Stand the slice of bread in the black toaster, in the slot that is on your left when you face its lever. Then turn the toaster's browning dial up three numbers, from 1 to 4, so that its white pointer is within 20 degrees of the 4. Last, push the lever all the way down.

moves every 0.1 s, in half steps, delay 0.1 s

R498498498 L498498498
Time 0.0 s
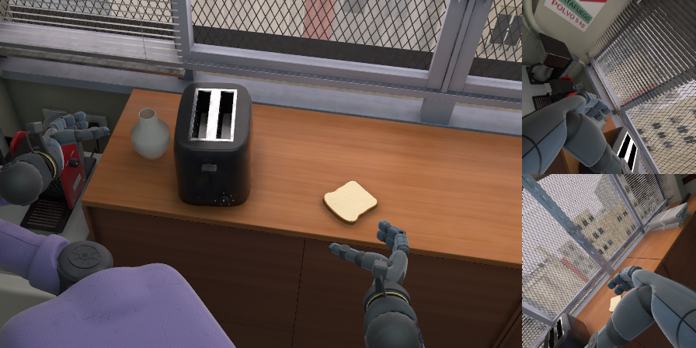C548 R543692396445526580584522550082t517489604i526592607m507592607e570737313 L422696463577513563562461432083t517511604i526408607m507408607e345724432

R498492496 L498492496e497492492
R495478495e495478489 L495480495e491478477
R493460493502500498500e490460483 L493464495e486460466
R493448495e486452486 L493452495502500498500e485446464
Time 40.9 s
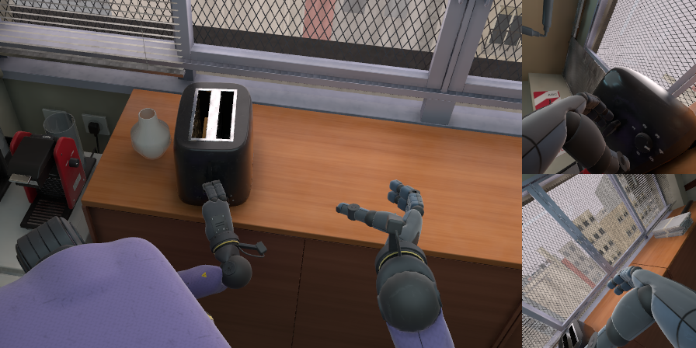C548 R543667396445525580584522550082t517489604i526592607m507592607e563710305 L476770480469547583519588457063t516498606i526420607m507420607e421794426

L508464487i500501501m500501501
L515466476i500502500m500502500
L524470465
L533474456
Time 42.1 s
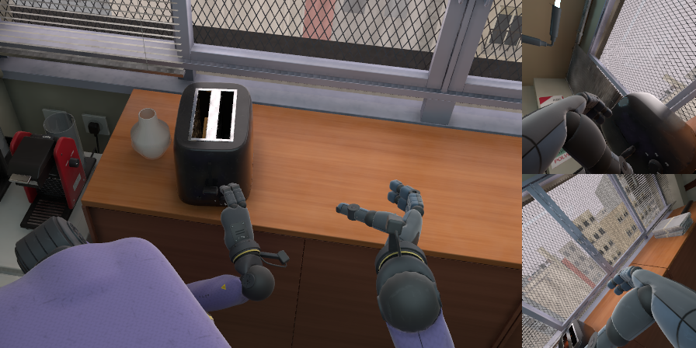C548 R543667396445525580584521550082t517489604i526592607m507592607e563710305 L487758466470547583519588457071t516503606i526417606m507417606e436791421

hold
hold
hold
hold
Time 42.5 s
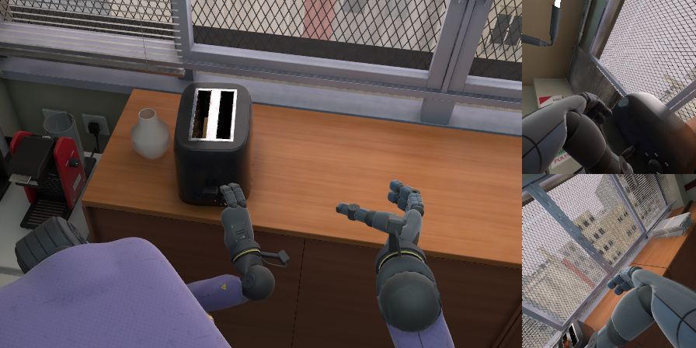C548 R543667396445525580584521550082t517489604i526592607m507592607e563710305 L487758466470547583519588457071t516503606i526417606m507417606e436791421

hold
hold
hold
hold
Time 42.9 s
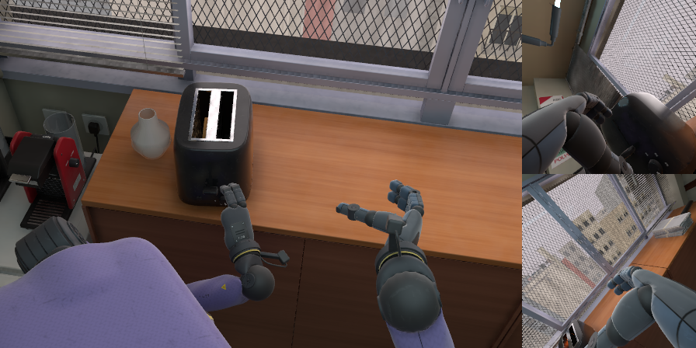C548 R543667396445525580584521550082t517489604i526592607m507592607e563710305 L487758466470547583519588457071t516503606i526417606m507417606e436791421

done
